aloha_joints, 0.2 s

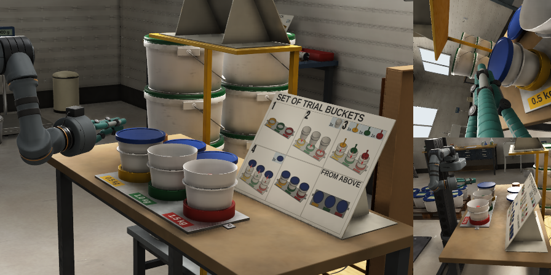R joints 77 12 80 76 -67 -122 94, 377 -458 180, 93 37 0, 32 -81 -50, 9. Torso joints 803. Base. Camera -442 -2096 606, 54 80 -25, 83 -56 2
[1.343, 0.212, 1.390, 1.333, -1.173, -2.128, 1.646, 0.07, 0.803, 0.000, 0.000, 0.000]

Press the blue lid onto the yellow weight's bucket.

[1.277, 0.241, 1.268, 1.471, -1.273, -1.957, 1.533, 0.00, 0.803, 0.000, 0.000, 0.000]
